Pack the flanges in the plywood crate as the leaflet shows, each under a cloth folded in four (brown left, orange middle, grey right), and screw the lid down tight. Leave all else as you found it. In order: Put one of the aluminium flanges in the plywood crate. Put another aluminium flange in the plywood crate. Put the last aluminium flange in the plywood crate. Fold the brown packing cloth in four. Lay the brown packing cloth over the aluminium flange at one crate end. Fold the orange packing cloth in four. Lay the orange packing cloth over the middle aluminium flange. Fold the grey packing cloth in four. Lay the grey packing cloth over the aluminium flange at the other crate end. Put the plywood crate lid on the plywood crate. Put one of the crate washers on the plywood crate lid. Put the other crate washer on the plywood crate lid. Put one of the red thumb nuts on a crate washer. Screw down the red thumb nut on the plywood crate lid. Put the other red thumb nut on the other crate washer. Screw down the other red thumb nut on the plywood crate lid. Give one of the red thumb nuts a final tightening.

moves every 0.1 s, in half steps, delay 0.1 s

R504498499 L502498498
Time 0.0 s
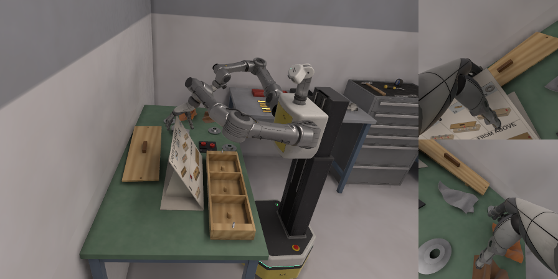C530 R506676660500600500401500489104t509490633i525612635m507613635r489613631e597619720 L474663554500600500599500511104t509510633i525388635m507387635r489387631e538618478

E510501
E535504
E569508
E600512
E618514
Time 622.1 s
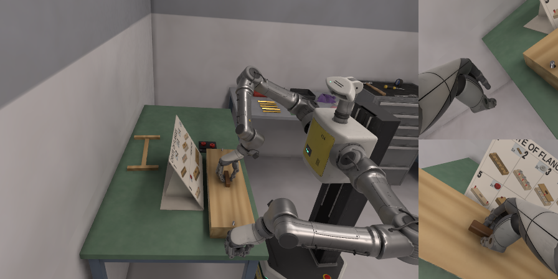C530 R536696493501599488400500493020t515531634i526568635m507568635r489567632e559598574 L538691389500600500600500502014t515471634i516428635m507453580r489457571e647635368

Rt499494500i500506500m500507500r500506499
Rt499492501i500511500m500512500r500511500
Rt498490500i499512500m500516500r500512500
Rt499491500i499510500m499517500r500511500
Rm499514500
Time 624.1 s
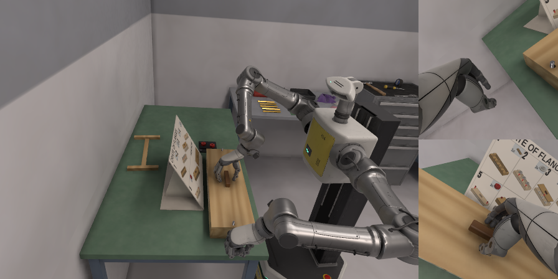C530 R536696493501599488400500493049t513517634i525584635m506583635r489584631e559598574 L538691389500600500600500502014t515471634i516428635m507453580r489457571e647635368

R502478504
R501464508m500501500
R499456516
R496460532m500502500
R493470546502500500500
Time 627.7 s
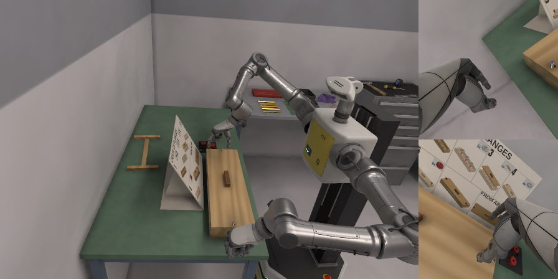C530 R526683546501600497400500496053t511503634i516599635m507547580r489543572e575591622 L538691389500600500600500502014t515471634i516428635m507453580r489457571e647635368

R491504552t502510494i500490495
R491502552502500502500t503510491i500490492
R491502552t503510491i500490490
R491502552502502500500t502510494i500491493
R491504554t502509497i501490496e520506529
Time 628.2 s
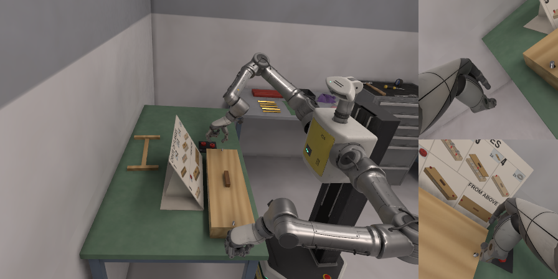C530 R523684559500600498400500496028t515520623i517582624m507547580r489543572e581594633 L538691389500600500600500502014t515471634i516428635m507453580r489457571e647635368

R491504552502500500500i501490499
R493502552i501495500
R493502552t500502500i500497500
R491506552t500503500
R491512546502500500500t499500500i501494499r500500499
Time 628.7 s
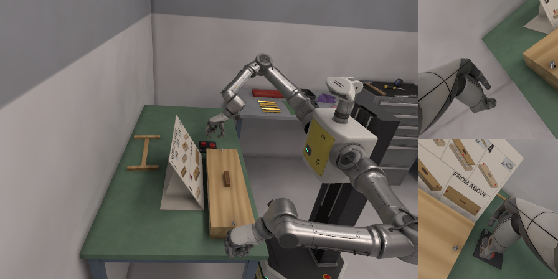C530 R520685573500600499400500496017t516527622i518573623m507547580r489543572e587597641 L538691389500600500600500502014t515471634i516428635m507453580r489457571e647635368

R494516540i500500501
R494524532t500501500i500500501
R497536524t501509498i501495498m500500498r500501498
R497542518t500501500i500501500m499500500r500501500e484512493
R497542514t500501500r500500501e483512491
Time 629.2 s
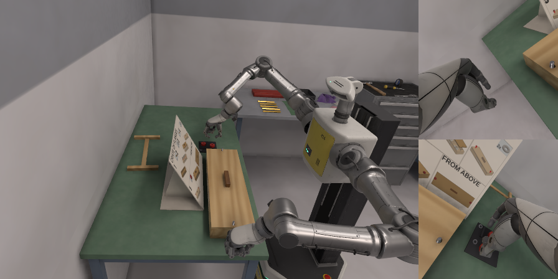C530 R518693580500600500400500496010t517531621i518569622m507547579r489544570e588600644 L538690389500600500600500502014t515471634i516428635m507453580r489457571e647635368

R499534510i499504501m500500501
R500526506
R502512504
R502502502
hold
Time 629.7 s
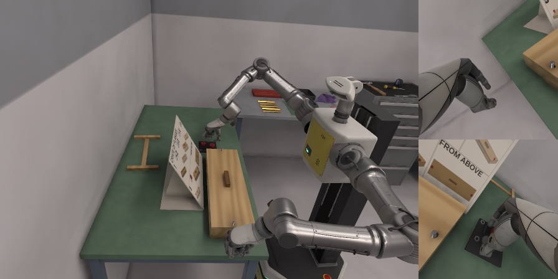C530 R518699582500600500400500496014t516530622i518573624m507547580r489543572e586603644 L538691389500600500600500502014t515471634i516428635m507453580r489457571e647635368

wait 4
R502500502
R502504502
R502508502500498500500
R502510502
R502510502500496502500
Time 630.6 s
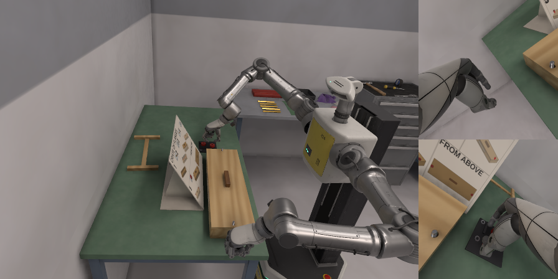C530 R518700582500600500400500495014t516530622i518573624m507547580r489543572e585603644 L538691389500600500600500502014t515471634i516428635m507453580r489457571e647635368

R502510502500496502500
R502510502500496500500
R502510500
R502510500500496500500
R502510500
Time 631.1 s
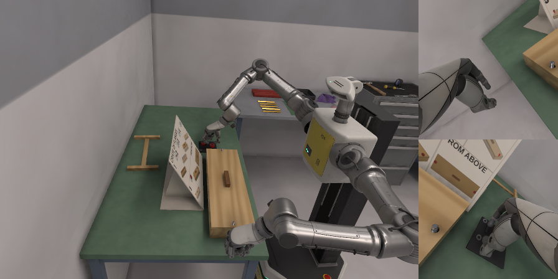C530 R518704581500600500400500492014t516530622i518573624m507547580r489543572e584605644 L538691389500600500600500502014t515471634i516428635m507453580r489457571e647635368

R502510502500496500500
R502510502
R502510502500498500500
R502510502500496500500
R502510500
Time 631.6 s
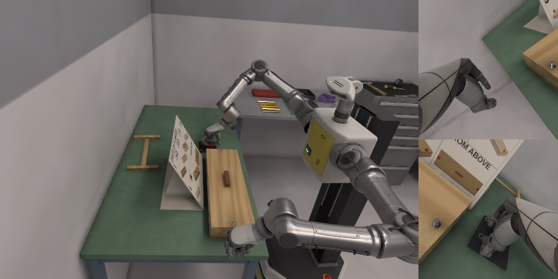C530 R518707582500600500401500489014t516530622i518573624m507547580r489543572e583606644 L538691389500600500600500502014t515471634i516428635m507453580r489457571e647635368

R502510502500498502500
R502510502500498502500
R502512502500498500500
R502510500
R502510500
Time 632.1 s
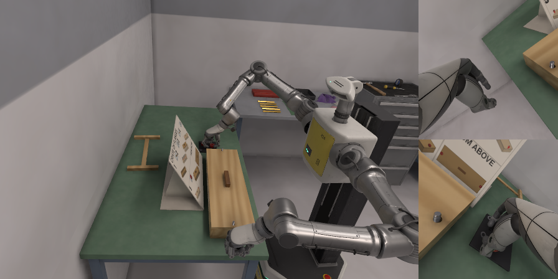C530 R518710582500600501401500487014t516530622i518573624m507547580r489543572e582608643 L538691389500600500600500502014t515471634i516428635m507453580r489457571e647635368

R502510502
R502510502
R502508502
R502504500
hold
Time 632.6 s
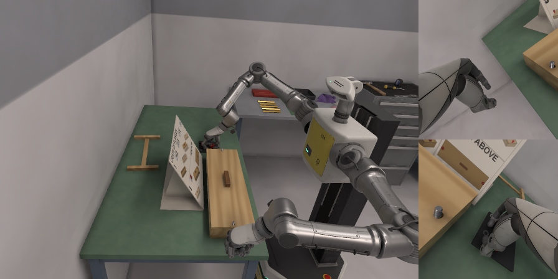C530 R518713582500600501401500487014t516530622i518573624m507547580r489543572e581609643 L538691389500600500600500502014t515471634i516428635m507453580r489457571e647635368

R502500502
hold
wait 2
R502500500
R502502498
hold
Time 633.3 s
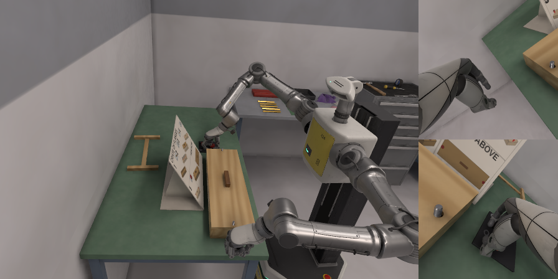C530 R518713581500600501401500487014t516530622i518573623m507547580r489543572e581610643 L538691389500600500600500502014t515471634i516428635m507453580r489457571e647635368

R502502500
R502502502
hold
hold
Ri500500501
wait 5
R502500502
hold
hold
hold
hold
R504502502498500504500i499501501
R504502502498500506500
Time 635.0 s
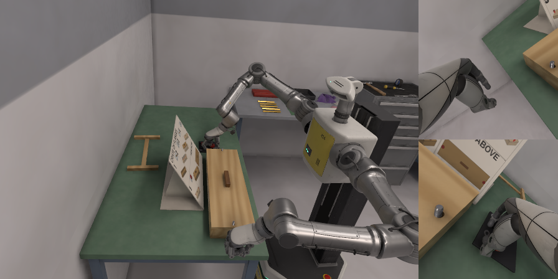C530 R517713581499600500401499487013t516530622i518572624m507547580r489543572e581610643 L538691389500600500600500502014t515471634i516428635m507453580r489457571e647635368

R504500502498500504500
hold
R502502502
hold
hold
hold
Ri500501500
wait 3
